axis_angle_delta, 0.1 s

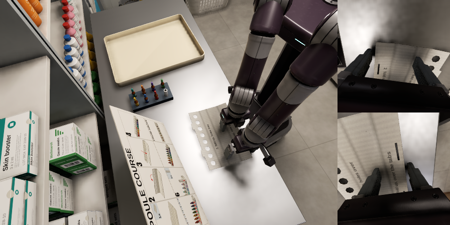R 437 135 13, 0 1 -100, -97 24 0, 61. L 478 242 20, 10 -2 -99, 97 -23 10, 94. Base. Camera 772 362 794, -16 -46 -87, -87 48 -9

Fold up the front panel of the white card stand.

right position: -0.4 0.0 -1.0; rotation: 0.24 0.97 0.05 1.9; gripper: 6.1
left position: 0.1 0.2 -0.1; rotation: -0.73 0.68 0.08 0.1
base: 0.0 0.0 0.0
